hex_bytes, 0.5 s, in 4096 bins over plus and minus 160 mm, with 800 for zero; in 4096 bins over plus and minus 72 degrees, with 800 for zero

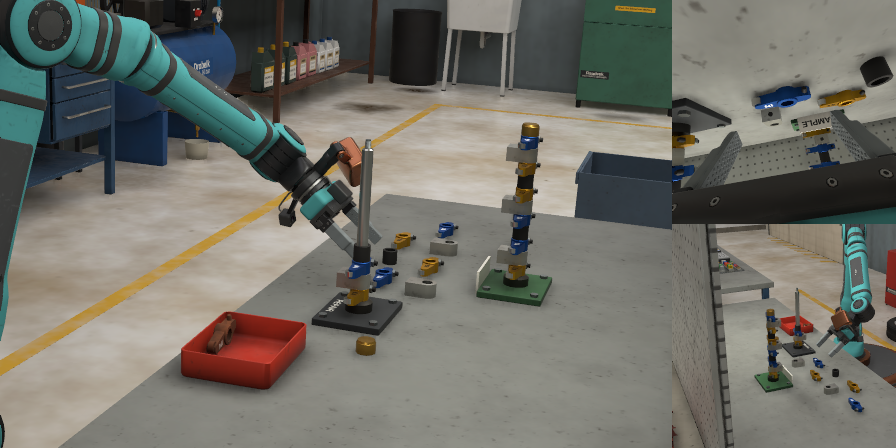R 78 548 1874, 73 64 -24, 31 0 95, 104. Camera 615, 1 26 96, 100 -5 0

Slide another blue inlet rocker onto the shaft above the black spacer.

8C680AA6D8008008000CF
